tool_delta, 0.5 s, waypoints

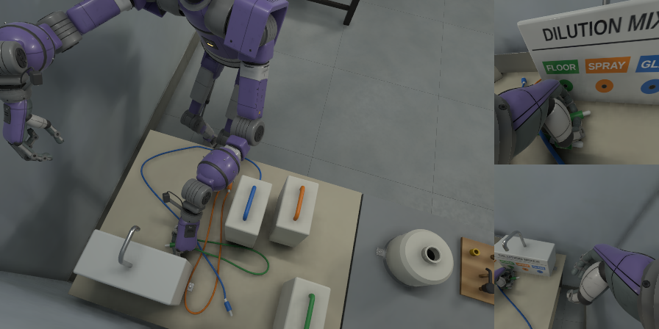R -445 733 363, 37 92 -7, -47 12 -87, 31, tips 15 24 124, 24 70 125, 6 70 125, -10 40 66. L -178 1060 182, -42 90 -10, -16 3 99, 3, tips 18 -33 107, 18 -58 108, 7 -45 62, -10 -43 56. Base. Camera 1840, 5 91 41, 100 -5 0

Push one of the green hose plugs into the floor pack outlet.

R500500500500500500501t500500500i500500500m500500500r500500500 L529520498492500517497t500489495i502511494m500500500r500501500 B500500500
